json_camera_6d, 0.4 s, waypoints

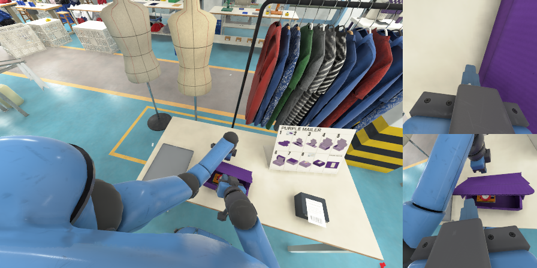R 100 191 626, -7 -15 99, 96 24 10, 0. L 160 153 915, 5 58 82, -36 77 -52, 0. Camera 882, 0 -63 -78
{"right": {"position": [0.100, 0.191, 0.626], "rotation": [0.255, -0.959, -0.124, 0.964, 0.244, 0.102], "gripper": 0.000}, "left": {"position": [0.160, 0.153, 0.915], "rotation": [0.932, 0.265, -0.249, -0.359, 0.774, -0.521], "gripper": 0.000}}

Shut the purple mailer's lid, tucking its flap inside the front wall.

{"right": {"position": [0.097, 0.186, 0.625], "rotation": [0.255, -0.959, -0.123, 0.964, 0.242, 0.113], "gripper": 0.000}, "left": {"position": [0.166, 0.163, 0.918], "rotation": [0.931, 0.268, -0.247, -0.362, 0.767, -0.529], "gripper": 0.000}}
